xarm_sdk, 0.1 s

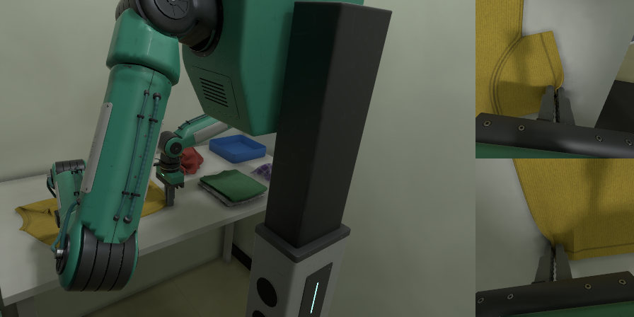R 394 53 14, 0 0 -100, 100 0 0, 5. L 311 362 14, 1 0 -100, -100 0 -1, 4. Base. Camera -491 520 603, 70 -60 -38, -62 -78 9
right.set_servo_cartesian([393.9, 52.5, 14.2, -179.9, -0.3, 90.2])
right.set_gripper_position(38)
left.set_servo_cartesian([311.4, 362.2, 14.0, -179.6, 0.2, -90.3])
left.set_gripper_position(33)
base.move(0.0, 0.0, 0.0)

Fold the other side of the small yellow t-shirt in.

right.set_servo_cartesian([394.7, 51.8, 13.4, -179.9, -0.2, 90.2])
right.set_gripper_position(53)
left.set_servo_cartesian([313.0, 362.2, 16.1, -179.7, 0.1, -90.2])
left.set_gripper_position(48)
base.move(0.0, 0.1, 0.0)
